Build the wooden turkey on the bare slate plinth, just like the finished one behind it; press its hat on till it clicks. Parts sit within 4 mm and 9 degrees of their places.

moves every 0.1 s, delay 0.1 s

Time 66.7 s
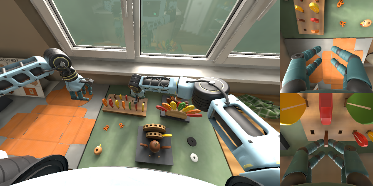C551 R495641349505594533401500515006t518488632i519511632m481511631r481489631e555566293 L422607324500600500489500401024t519520631i519480631m481480631r481520631e375552263

Rm500495500r500505500
Rt500500499m500495500r500505500
Rt500507497i500489496m500493497r500506497
Rt500513495i500481491m500486492r500514492
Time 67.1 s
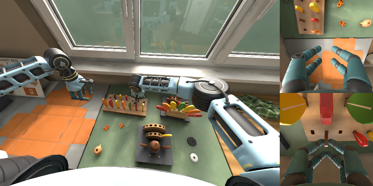C551 R495641349505594533401500515007t518488631i519511632m481507632r481493631e555566293 L422607324500600500489500401024t519520631i519480631m481480631r481520631e375552263

Rt500517492i500475486m500480487r500520487
hold
Rt500515493r500519489
Ri500476487m500482489
hold
R501498499
R501491499
R501481499e501488502
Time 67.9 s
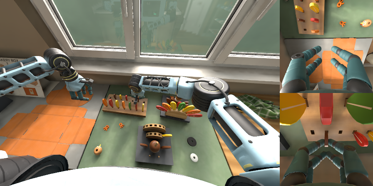C551 R495641349505594533401500515003t518491631i519510631m481505630r481495630e555566293 L422607324500600500489500401024t519520631i519480631m481480631r481520631e375552263

R501461499501498500500
R501443498502495500500
R503431497503491500500
R509430494505486500500
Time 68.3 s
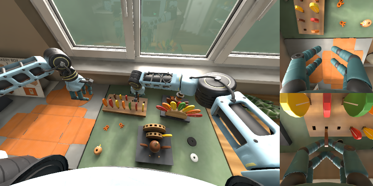C552 R495631349504594534401500514003t518491631i519510631m481505630r481495630e557560293 L422606324500600500489500401024t519520631i519480631m481480631r481520631e375552262

R524440484507478500500e550467493
R541453473510469501500e574471483
R559471461512462502500
R571486451513457503500
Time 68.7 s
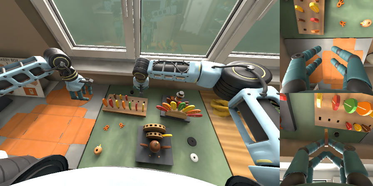C551 R500612346497591540400499494003t518491631i519510631m481505630r481495630e571550292 L422607324500600500489500401024t519520631i519480631m481480631r481520631e376552262

R574498440513454505500
R569505431513452507500
R558508422512451509500
R545509415512450511500
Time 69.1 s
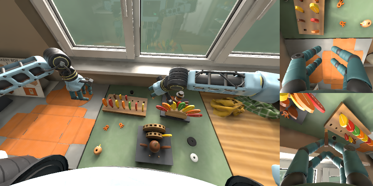C551 R521609330473585546414499450003t518491631i519510631m481505630r481495630e604549273 L421606324500600500489500401024t519520631i519480631m481480631r481520631e375552262

R530509410510451512500
R518508409509453514500
R509508414507457514500
R504510424505462513500
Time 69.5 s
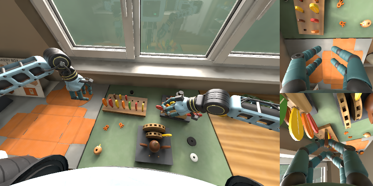C551 R532612304443575532450499413003t518491631i519510631m481505630r481495630e622556240 L421606324500600500489500401024t519520631i519480631m481480631r481520631e375552263

R501516443504469511500
R499522461502477509500
R497524478501485506500
R496522489
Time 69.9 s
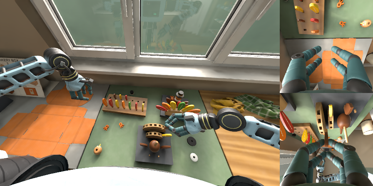C551 R532616284426566512484500401003t518491631i519510631m481505630r481495630e624558225 L421606324500600500489500401024t519520631i519480631m481480631r481520631e375552263

R496516496
R497511498
R497506499
hold
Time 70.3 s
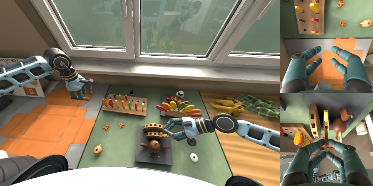C551 R531622281423564507491500400003t518491631i519510631m481505630r481495630e624559228 L421606324500600500489500401024t519520631i519480631m481480631r481520631e375552263

hold
R499501499
hold
hold
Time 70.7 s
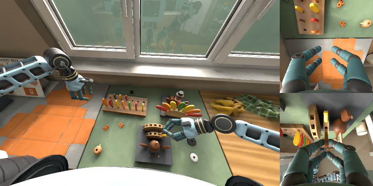C551 R530623281423564507491500400003t518491631i519510631m481505630r481495630e624559229 L421606324500600500489500401024t519520631i519480631m481480631r481520631e375552263

R500500499
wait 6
R499502499
R499504499
R498505499
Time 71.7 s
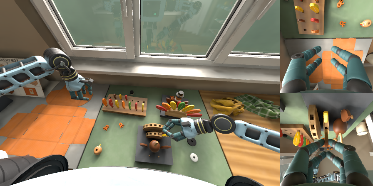C551 R530623281423564507491500400003t518491631i519510631m481505630r481495630e624559229 L421606324500600500489500401024t519520631i519480631m481480631r481520631e375552263

R498505499
R497505499
R497506500
R495507500500499499500e499499514
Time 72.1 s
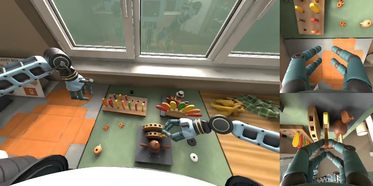C551 R529625281423564507491500400003t518491631i519510631m481505630r481495630e624560231 L421606324500600500489500401024t519520631i519480631m481480631r481520631e375552263

R494509500
R494509500
R495508500499500499500
R497505500
